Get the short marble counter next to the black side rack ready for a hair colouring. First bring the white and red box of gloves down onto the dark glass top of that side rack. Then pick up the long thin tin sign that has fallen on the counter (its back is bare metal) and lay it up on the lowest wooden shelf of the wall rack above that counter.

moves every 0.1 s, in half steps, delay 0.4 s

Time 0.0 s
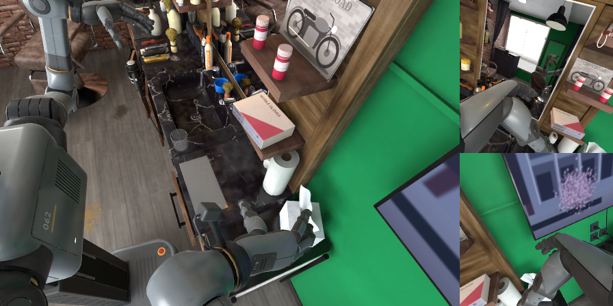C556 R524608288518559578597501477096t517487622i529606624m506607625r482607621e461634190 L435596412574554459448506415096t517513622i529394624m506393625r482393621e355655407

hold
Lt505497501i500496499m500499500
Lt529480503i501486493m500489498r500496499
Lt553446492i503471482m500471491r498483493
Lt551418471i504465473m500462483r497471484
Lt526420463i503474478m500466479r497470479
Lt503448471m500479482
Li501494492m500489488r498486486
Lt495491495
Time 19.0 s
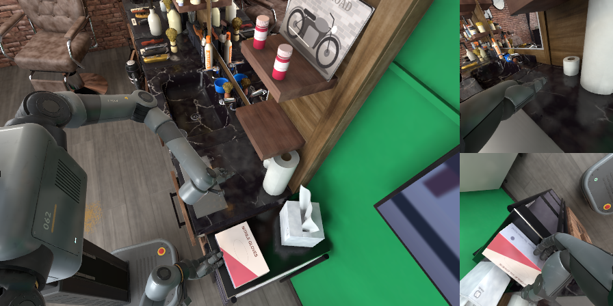C556 R498730291584500554500600500066t517505624i527588625m506588625r484588621e446660194 L500725358540592500492504400004t571413586i529395620m506390628r482396622e427653398

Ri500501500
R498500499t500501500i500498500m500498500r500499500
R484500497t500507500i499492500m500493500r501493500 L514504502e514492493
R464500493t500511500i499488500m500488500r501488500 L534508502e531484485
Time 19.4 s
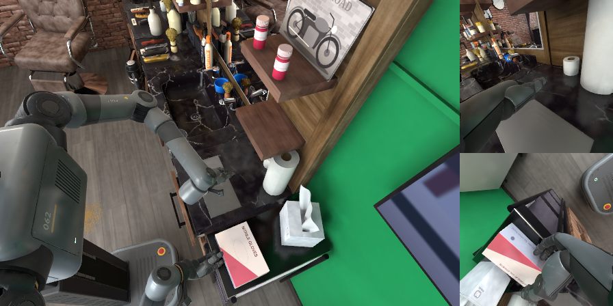C556 R498730291584500554500600500066t517505624i527588625m506588625r484588621e447660194 L500725358540592500492504400004t571413586i529395620m506390628r482396622e427654398

R438502486t500511500i499488500m500488500r501488500 L554512501e543478475
R419502480t500510500i499488500m500488500r501488500 L565514502e551474468
R409506489500496500500t500509500i499493500m500490500r501489500 L561514505e547476466
R408516506500492500500t500509500i500495500m500495500r500494500 L550516504e538482468
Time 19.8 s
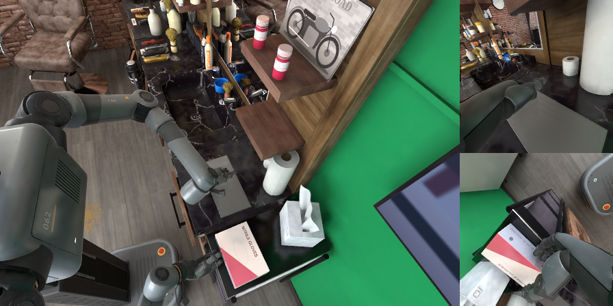C556 R495730291584500554500600500059t517509624i527583625m506584625r484585621e446660194 L502726358540592500492504400004t571413586i529395620m506390628r482396622e428653398

R421526531500486500500t500499500m500499500r500496500 L532520503e529486473
R437534551501482498500t500504499i500494499m500497499 L510524502e521488481
R454532552500482500500t500503500i500498500m500498500 L489518495e512488492
R468524539500486500500t500506499i500498500 L468510488e508484501
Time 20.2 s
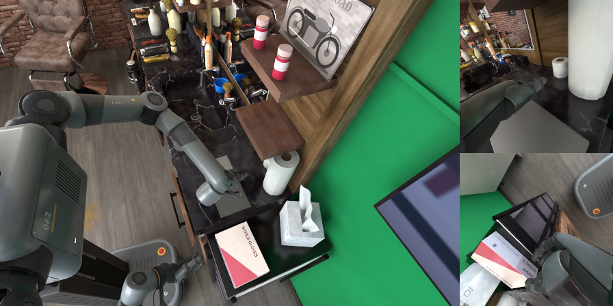C556 R478731288583501556500600500033t517521624i526570625m506570625r485570621e439661190 L515729358540592500492504400004t571413586i529395620m506390628r482396622e438648391

R482514521500492500500t500500501i500501500 L455508483e507482505
Rt500501500 L448508480r500504501e498490510
L444506478e499492508
L442506477496498500500r501506502e503488503
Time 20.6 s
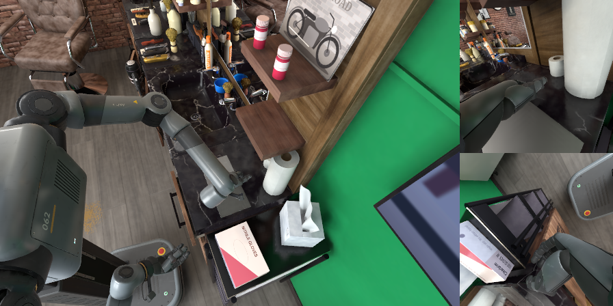C556 R465737298576500565500600500025t517525624i525566624m506567624r486567621e436668195 L516732358540592501492505400004t571413586i529395620m506390628r482393621e443645387

L447506477r501507502e501494503
R502500501 L447508477e496502505
L444508478r501508502
L442508477
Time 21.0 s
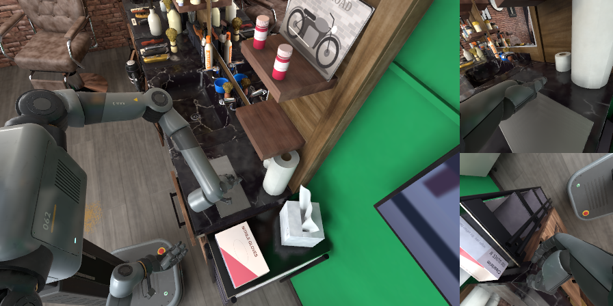C556 R463738300574500567501600500024t517526624i525567624m506567625r486567621e436669197 L506732354540592501491505401004t571413586i529395620m506390628r482392621e444641388

L447508477r501509502e498506499
L452508479496498500500e507494494
L467508486r501509502e507494494
Lr500504501
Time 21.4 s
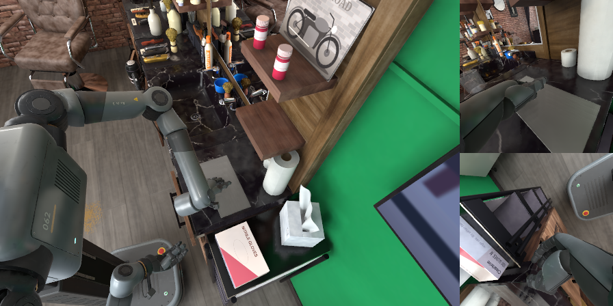C556 R463738300574500567500600500024t517526624i525567624m506567625r486567621e436669197 L495732350540592502492505401004t571413586i529395620m506390628r482393621e444640388

hold
Lr500503501
L496502498
L498488499
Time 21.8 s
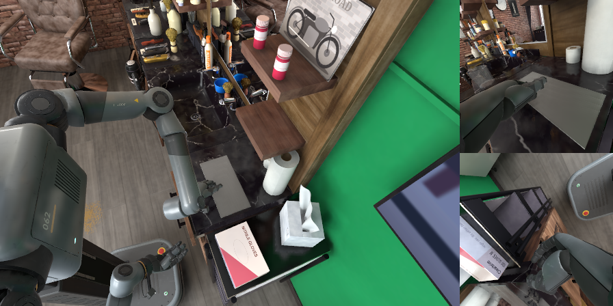C556 R463738300574500567500600500024t517526624i525567624m506567625r486567621e436669197 L487733347540592502492505400004t571413586i529395620m506390628r482397622e446639387

L506468502
L532460512r500498500
L563468521r500497499
L586484528r500497499
L597498533r500498499
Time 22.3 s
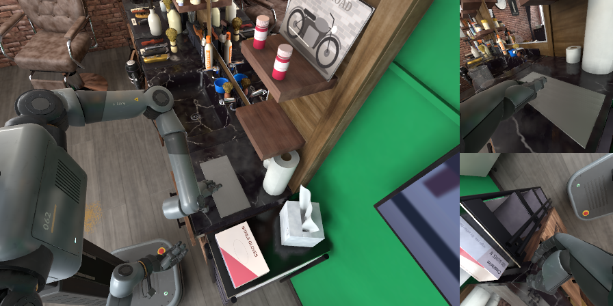C556 R463738300574500567500600500024t517526624i525567624m506567625r486567621e436669197 L487731347540592501492504400004t571413586i529395620m506390628r483399623e446638388

L600504535
L599504534
L583502529
L563502521
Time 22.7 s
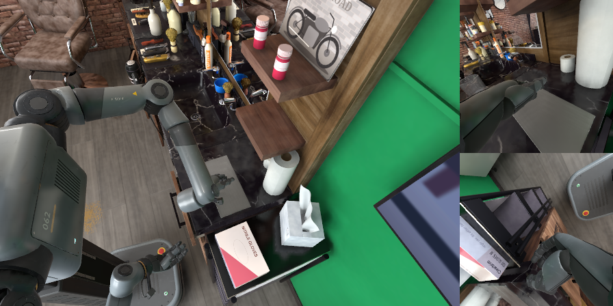C556 R463738300574500567500600500024t517526624i525567624m506567625r486567621e436669197 L502726351540592500493504400004t571413586i529395620m506390628r482397622e447633389

L535500511
L512500503
hold
hold
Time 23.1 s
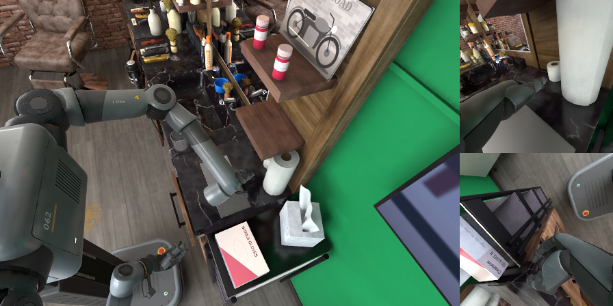C556 R464738300574500567500600500024t517526624i525567624m506567625r486567621e436669197 L522727358539592500493504400004t571413586i529395620m506390628r482396622e449634384

L507514503
L515526505
L513532501
L503528499
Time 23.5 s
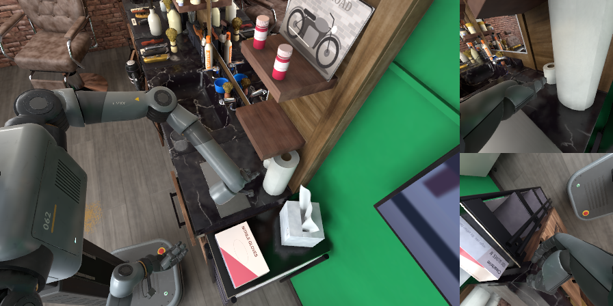C556 R463738300574500567500600500024t517526624i525567624m506567625r486567621e436669197 L525727358540592500492503400004t571413586i529395620m506390628r482396622e450635382

L483518493
L463506484
L450504480
L446504479
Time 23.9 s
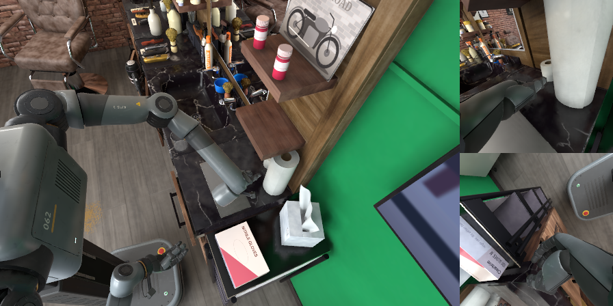C556 R464738300574500567500600500024t517526624i525567624m506567625r486567621e436669197 L527732359540592500493503400004t571413586i529395620m506390628r482396622e450638379

L444504478r500503501
L443504475
L443504475r500504502
L444504478r500505502
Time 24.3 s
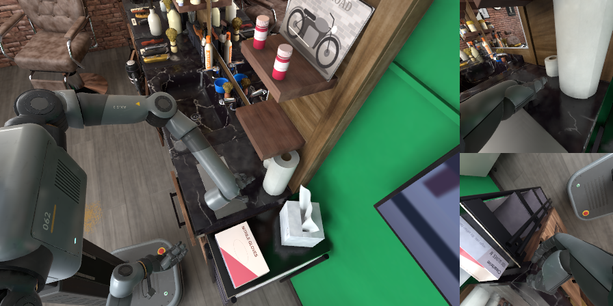C556 R463738300574500567500600500024t517526624i525567624m506567625r486567621e436669197 L519733356540592501492504400004t571413586i529395620m506390628r482394621e450638380

L444504478e490508513
L442504477r501506502
L443504475
L443506475
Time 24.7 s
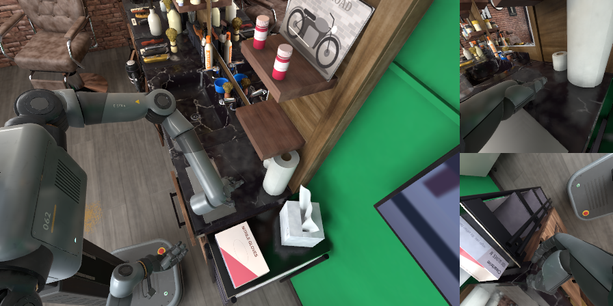C556 R463738300574500567500600500024t517526624i525567624m506567625r486567621e436669197 L508733351540592501492505400004t571413586i529395620m506390628r482393621e449637383

L447506477
L451506481r500505501
L470506489
L486506496r500506501
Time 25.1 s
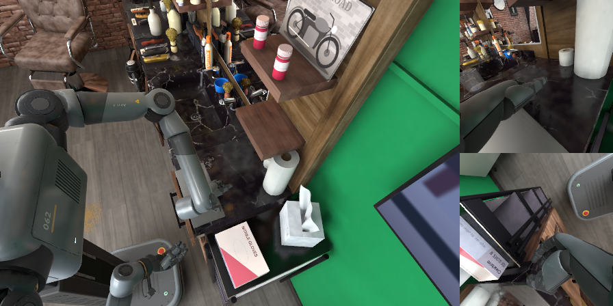C556 R463738300574500567500600500024t517526624i525567624m506567625r486567621e436669197 L496733347540592501492505400004t571413586i529395620m506390628r482395622e447638385

hold
Lr500505500
hold
hold
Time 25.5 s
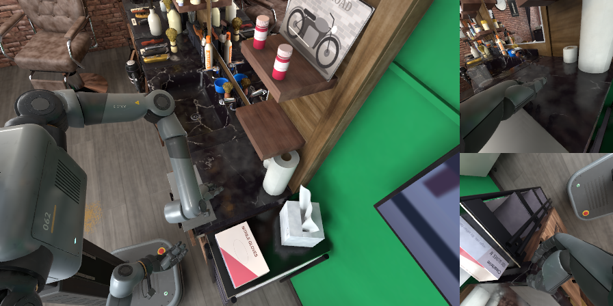C556 R463738300574500567500600500024t517526624i525567624m506567625r486567621e436669197 L489733344540592502492505400004t571413586i529395620m506390628r482395622e447639385

R492500525499502502500 L502482501
R483500549499504502500 L502458505r500505502
R477500564500506500500 L492436525r500500501
R474500571500506500500 L475424544r500497500
R474500576500506500500 L464416554500498500500r500496499
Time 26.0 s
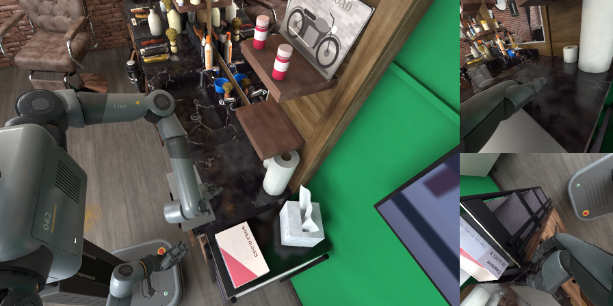C556 R463738300574500567500600500024t517526624i525567624m506567625r486567621e436669197 L489733344540592502492505400004t571413586i529395620m506390628r482396621e447640385

R474500576500506500500 L459416559
R474500576500508500500 L457426569500498500500
R476500575499508502500 L454438576
R483500569 L452452586500496500500
